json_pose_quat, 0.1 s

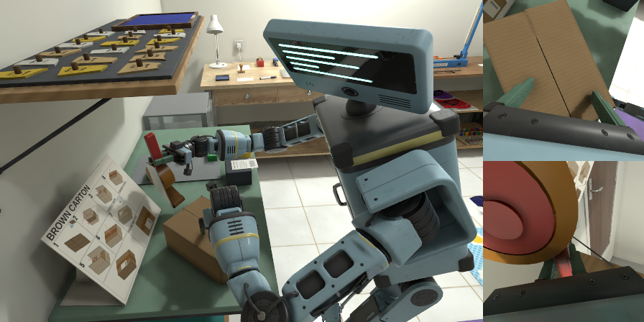R 704 -164 256, 60 79 15, -80 60 -1, 22. L 458 12 120, 15 -46 -87, -95 -31 0, 109. Base. Camera 325 745 802, 7 -85 -51, -100 -6 -4
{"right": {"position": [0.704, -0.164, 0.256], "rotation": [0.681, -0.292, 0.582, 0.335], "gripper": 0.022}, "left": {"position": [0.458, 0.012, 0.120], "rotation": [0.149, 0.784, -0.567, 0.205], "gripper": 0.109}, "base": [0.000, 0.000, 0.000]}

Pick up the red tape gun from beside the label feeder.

{"right": {"position": [0.712, -0.155, 0.256], "rotation": [0.699, -0.212, 0.557, 0.394], "gripper": 0.000}, "left": {"position": [0.460, 0.015, 0.111], "rotation": [0.144, 0.785, -0.569, 0.197], "gripper": 0.110}}
